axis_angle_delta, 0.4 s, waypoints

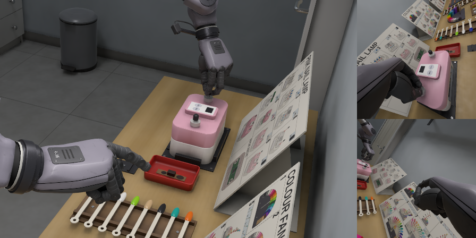R 329 -200 292, 35 33 -88, 64 60 48, 0, tips 32 78 95, 26 110 122, 5 41 64, -11 37 59, -27 36 54. L 321 460 137, 0 0 -100, -71 70 0, 4, tips 15 -36 124, 21 -53 125, 5 -59 125, -12 -43 56, -28 -40 51. Base. Camera 539 -686 759, -21 82 -53, 95 30 10

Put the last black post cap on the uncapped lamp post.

right position: 0.0 0.0 0.0; thumb: 0.0 0.1 0.0; index: 0.0 0.0 0.0; middle: 0.0 0.0 0.0; ring: 0.0 0.0 0.0; little: 0.0 0.0 0.0
left position: 0.0 0.0 -0.3; rotation: -0.76 0.46 0.46 0.3; gripper: 0.0; thumb: 0.0 -0.9 -0.3; index: 0.0 0.4 -0.1; middle: 0.0 0.8 -0.4; ring: 0.0 0.0 0.0; little: 0.0 0.0 0.0
base: 0.0 0.0 0.0
